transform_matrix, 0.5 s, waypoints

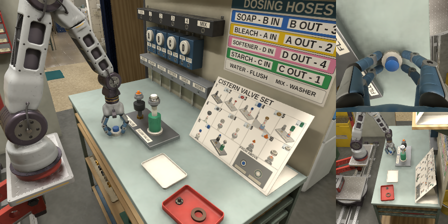R 627 56 23, -1 0 -100, -96 27 1, 42, tips 19 -29 147, 18 29 147, -18 30 147, -18 -30 146. Camera 350 -830 621, 47 73 -49, 84 -54 0
matrix: -0.271 -0.963 -0.007 0.627 -0.963 0.271 -0.001 0.056 0.003 0.007 -1.000 0.023; gripper: 0.042; thumb: 0.019 -0.029 0.147; index: 0.018 0.029 0.147; middle: -0.018 0.030 0.147; ring: -0.018 -0.030 0.146

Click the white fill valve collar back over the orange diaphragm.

matrix: -0.271 -0.963 -0.006 0.628 -0.963 0.271 -0.001 0.056 0.002 0.005 -1.000 0.021; gripper: 0.029; thumb: 0.019 -0.024 0.147; index: 0.018 0.023 0.147; middle: -0.018 0.025 0.147; ring: -0.018 -0.020 0.146
